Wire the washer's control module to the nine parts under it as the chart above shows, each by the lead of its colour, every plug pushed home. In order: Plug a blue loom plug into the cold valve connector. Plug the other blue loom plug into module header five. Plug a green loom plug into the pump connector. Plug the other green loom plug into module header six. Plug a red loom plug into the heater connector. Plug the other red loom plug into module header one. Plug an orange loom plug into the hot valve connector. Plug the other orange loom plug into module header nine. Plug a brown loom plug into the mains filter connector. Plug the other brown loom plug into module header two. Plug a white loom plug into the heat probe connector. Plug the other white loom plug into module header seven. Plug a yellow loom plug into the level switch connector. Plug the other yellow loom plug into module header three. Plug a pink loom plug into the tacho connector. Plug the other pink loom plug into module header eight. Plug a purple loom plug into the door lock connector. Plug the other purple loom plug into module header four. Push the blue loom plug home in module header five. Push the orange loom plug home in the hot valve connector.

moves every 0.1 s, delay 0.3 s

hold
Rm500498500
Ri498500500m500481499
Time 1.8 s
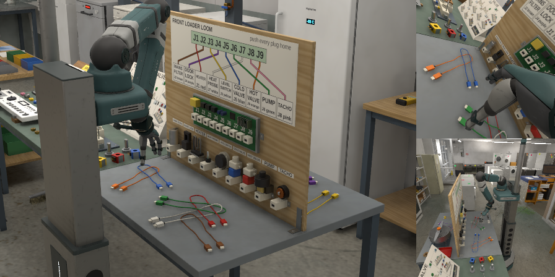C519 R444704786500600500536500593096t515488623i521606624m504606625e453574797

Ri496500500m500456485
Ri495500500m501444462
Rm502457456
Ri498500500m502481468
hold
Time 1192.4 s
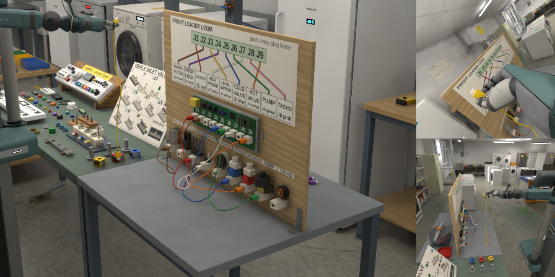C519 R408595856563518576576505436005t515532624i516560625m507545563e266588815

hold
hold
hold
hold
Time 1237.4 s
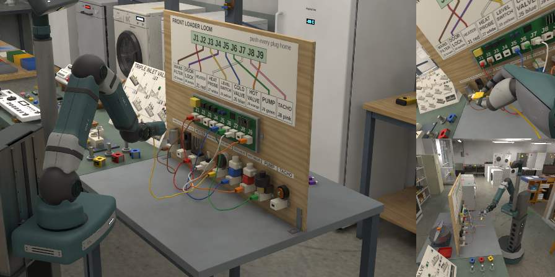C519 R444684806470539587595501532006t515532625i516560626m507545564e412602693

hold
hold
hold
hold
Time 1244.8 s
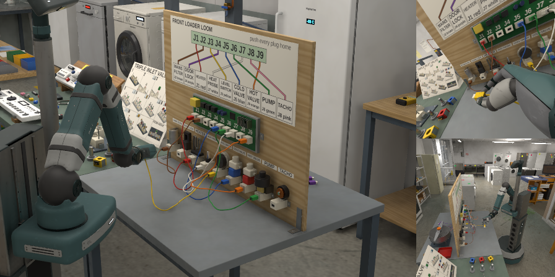C519 R434707806465539585592501538004t515534624i515561625m506544563e413612705

R513477500
R506489500501501500500
hold
hold
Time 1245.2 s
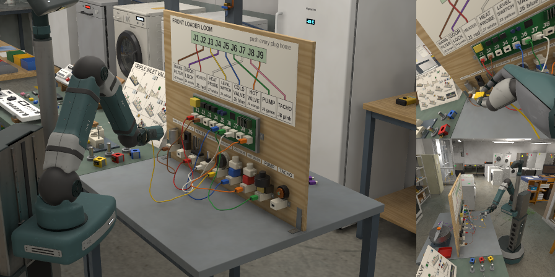C519 R443687806469539587594500533004t515534624i515561625m506544563e412603695

hold
hold
hold
hold
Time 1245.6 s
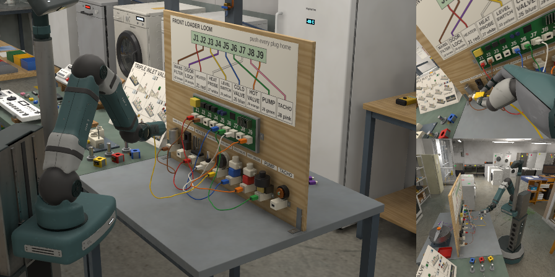C519 R444684806470538587595500532004t515534624i515561625m506544563e412602693

hold
hold
hold
hold
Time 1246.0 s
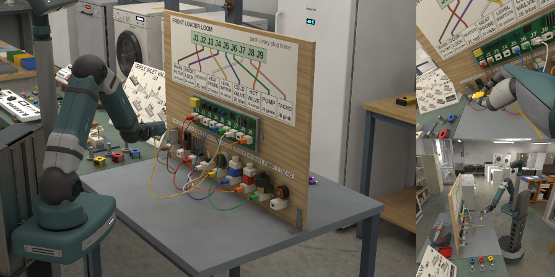C519 R444684806470538587595500532004t515534624i515561625m506544563e412602693

hold
hold
hold
hold
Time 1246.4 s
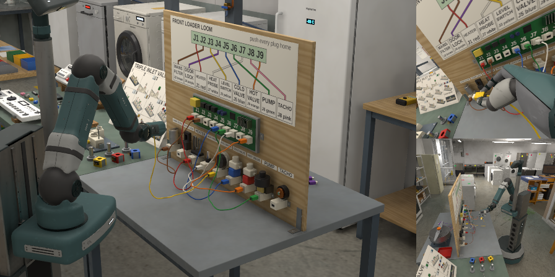C519 R444684806470538587595500532004t515534624i515561625m506544563e412602693

B496500496
B488500488
B478500477
R499499500 B467501467
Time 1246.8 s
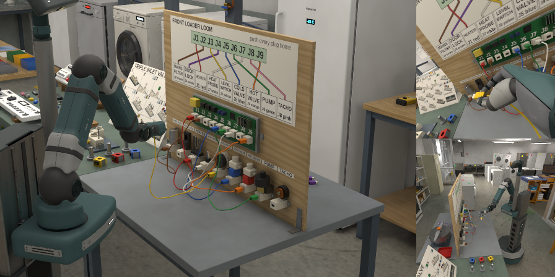C519 R444684806470538587595500532004t515534624i515561625m506544563e412602693

B457502457
B449502450
B443503444
R500500500 B438503438
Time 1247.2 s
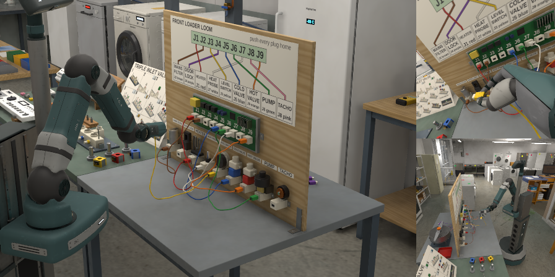C519 R446684804477538590597500525004t515534624i515561625m506544563e407602694

B435504435
B433504434
B433504435
B435504437
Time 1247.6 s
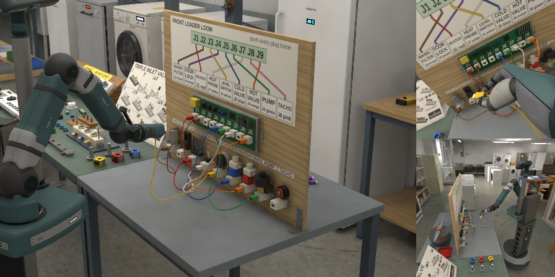C519 R448684800493538592600500507004t515534624i515561625m506544563e391602698

B440504440
B446503446
B452503454
B461502462
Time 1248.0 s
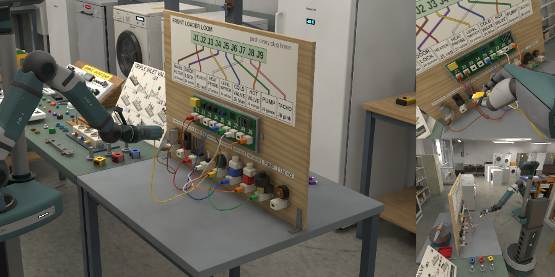C519 R449684795512538592599500487004t515534624i515561625m506544563e373602707

Rt501514495i503484494m500501499 B470501472
R501500499 B480501482
B491501491
R500500500 B496501496
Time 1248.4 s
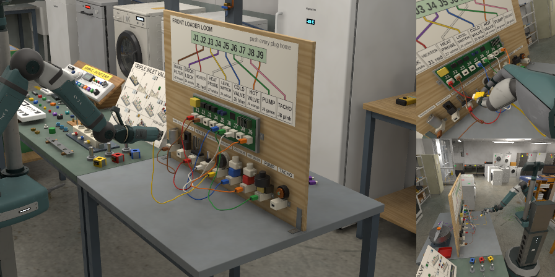C519 R450684791524538589597500474004t515534624i515561625m506544563e362602715

B493501494
B485501488
B477501483
B470501481
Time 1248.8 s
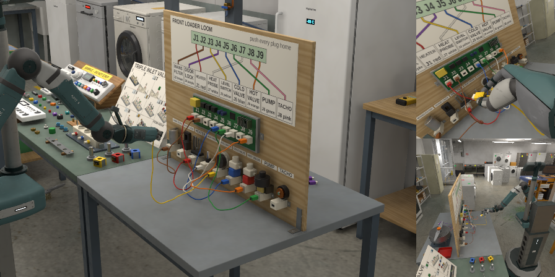C519 R450684791526538589596500472005t515533624i516560625m506545562e359602718

B465501477
B459502473
B453502468
R500500499 B447502465
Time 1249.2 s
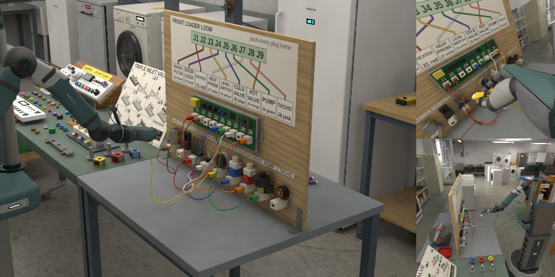C519 R449684791531538587594500466005t515533624i516560625m506545562e354602723

B443502462
B439503458
B435503454
B433503453
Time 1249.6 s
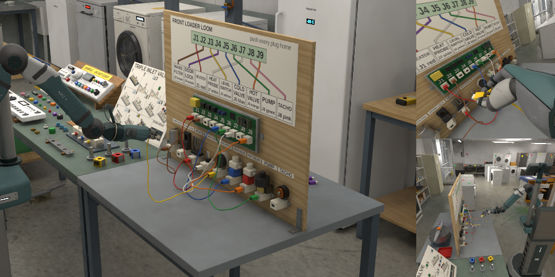C519 R445684794541538583590500456005t515533624i516560625m506545562e345602735

B431503452
B429503450
B428503449
B428504449
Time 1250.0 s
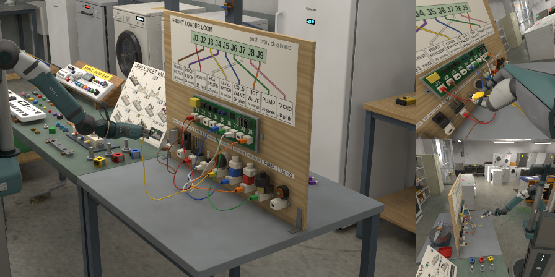C519 R441684797552538576582500443005t515533624i516560625m506545562e334602753

B429504449
B430503451
B431503453
B434503453
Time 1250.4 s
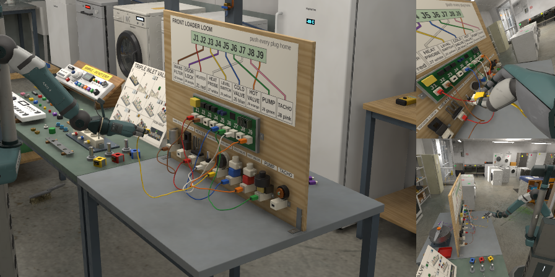C519 R438684801564538567572500431005t515533624i516560625m506545562e325602775

B437503455
B441503459
B445502462
B450502466
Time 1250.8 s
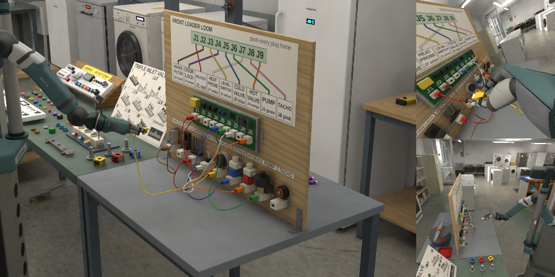C519 R435684806573538556561500421005t515533624i516560625m506545562e319602797

B456502470
B461501474
B467501480
B474501484
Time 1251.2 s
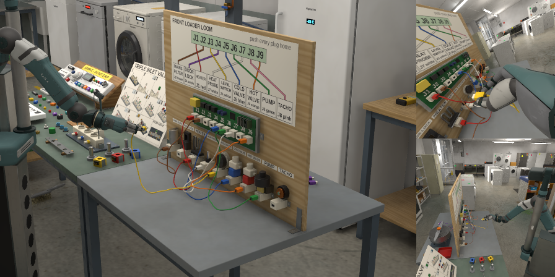C519 R433684809579538547551500414005t515533624i516560625m506545562e317602815

R500499500 B481500488
B488500494
B494500496
hold
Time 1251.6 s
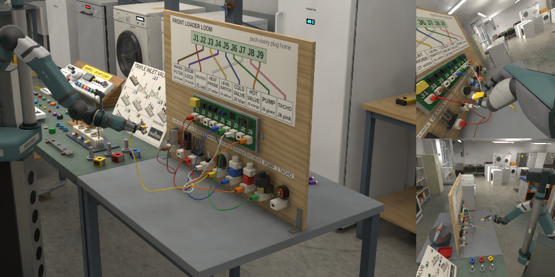C519 R433684812582538542545500411005t515533624i516560625m506545562e317602827

hold
hold
hold
hold
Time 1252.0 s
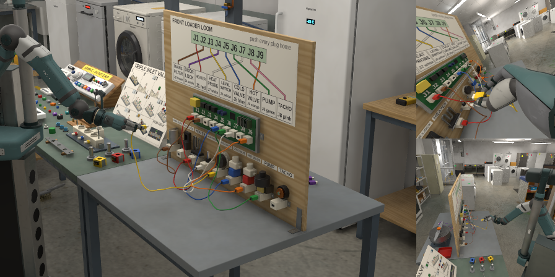C519 R433684814582538542545500411005t515533624i516560625m506545562e318602830

hold
hold
hold
R511497494501501500500
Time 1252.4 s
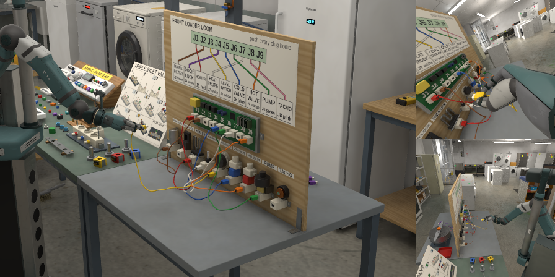C519 R433684813583538541545500411005t515533624i516560625m506545562e317602829

R523494488503502499500
R530494484504503499500
R533492483503503499500
R533492482503503499500
R533492483504503499500t502515495i502486495
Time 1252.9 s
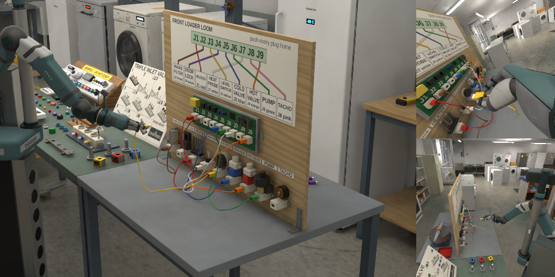C519 R438683810583537541543502410005t515533624i516560625m506545562e320604828

R535494488503502500500
R536497494502500500500
R534502505502499499500
R533505514501497499500
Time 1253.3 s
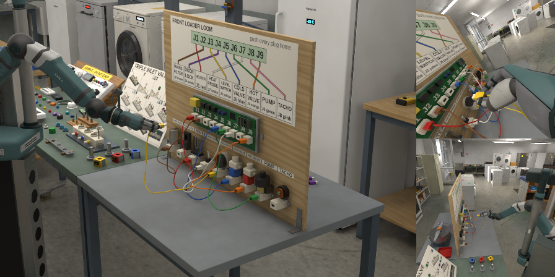C519 R451680804585534540540506409005t515533624i516560625m506545562e327610826

R532506519500496500500
R531507521500496500500
R530507522500496500500
R527506521500497500500
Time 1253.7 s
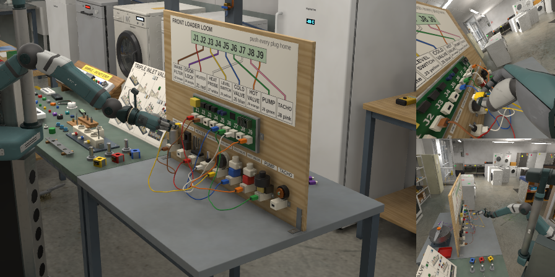C519 R468680805585532542542508410005t515533624i516560625m506545562e336620825

R520503517500497499500
R513502511
R506500505
hold
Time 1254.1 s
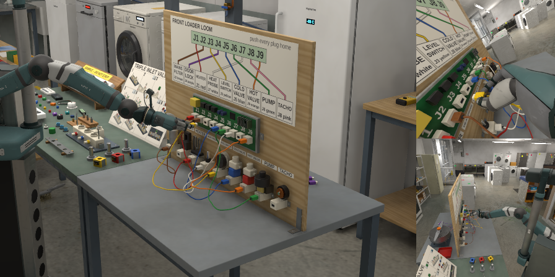C519 R481683814582533547547509412005t515533624i516560625m506545562e344631828

hold
R499500500
hold
hold
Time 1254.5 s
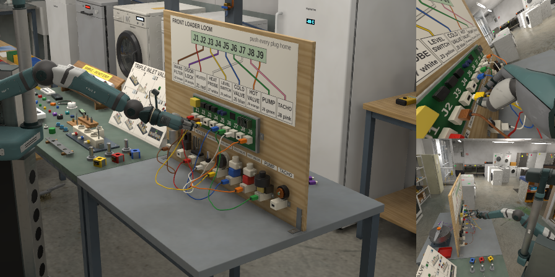C519 R485683817582532548548508413005t515533624i516560625m506545562e346635829

R502500501
R504500503500500499500
R506500504500499499500
R506499504
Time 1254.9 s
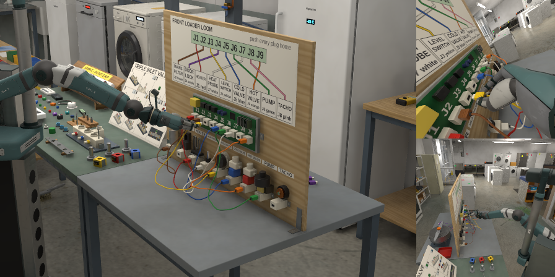C519 R485683817582532548548508413005t515533624i516560625m506545562e346635829

R506499504
R505500504
R504499503502500497500
R502498502505501493500
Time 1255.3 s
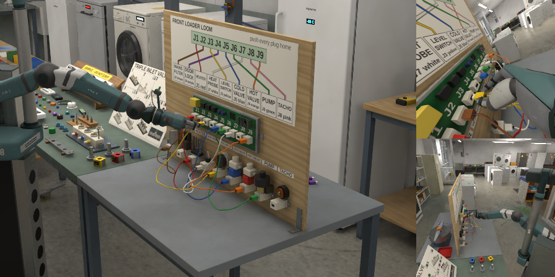C519 R488683818582531549549508413005t515533624i516560625m506545562e347638829

R502499502507502491500
R502500502508502490500
R502500502506501492500
R502501502
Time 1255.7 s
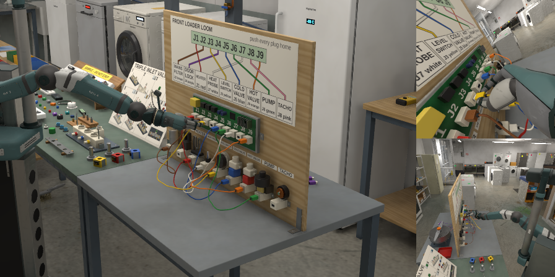C519 R488683819584524549549509413005t514533624i516560625m506545562e348640829

R502500501
hold
hold
hold
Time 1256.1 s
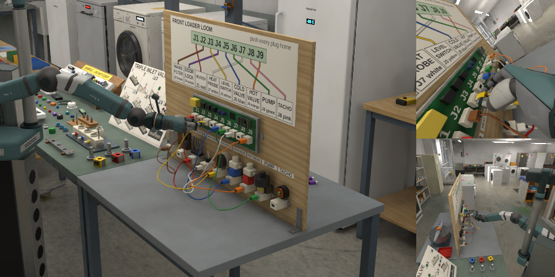C519 R489682819586513549548511413005t514533624i516560625m506545562e349642830

hold
hold
hold
hold
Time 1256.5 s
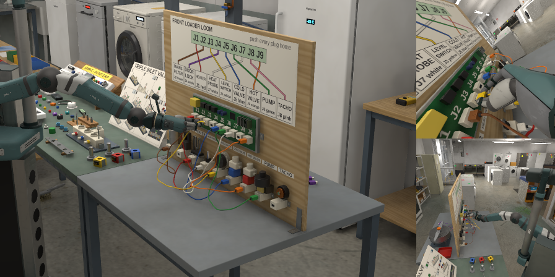C519 R489682820586513549548510413005t514533624i516560625m506545562e349642830

hold
R500499500
R500499499
R499499499
R498499499
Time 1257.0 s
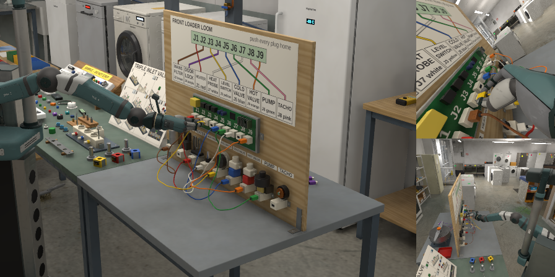C519 R489682820586513549548510413005t514533624i516560625m506545562e349642830

hold
R501499500
R502499501
R502500502
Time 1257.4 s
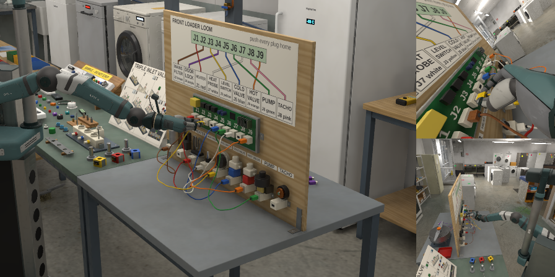C519 R489682819586513549548510413005t514533624i516560625m506545562e348641829

hold
hold
R502499501
hold
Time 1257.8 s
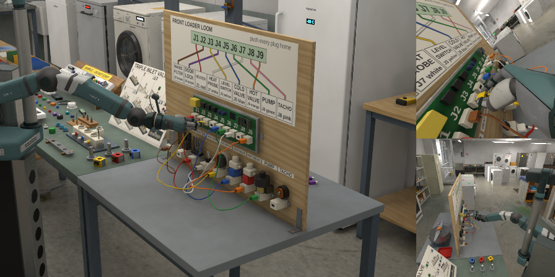C519 R489682819586513549548510413005t514533624i516560625m506545562e349642830

hold
R501500501
hold
hold
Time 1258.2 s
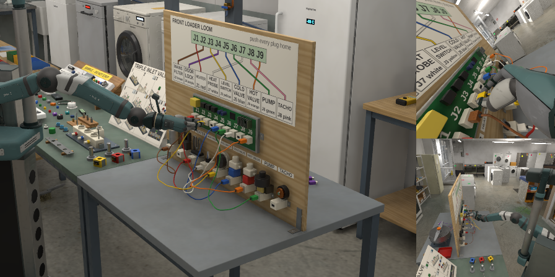C519 R489682819586513549548510413005t514533624i516560625m506545562e349642830

hold
hold
hold
hold
hold
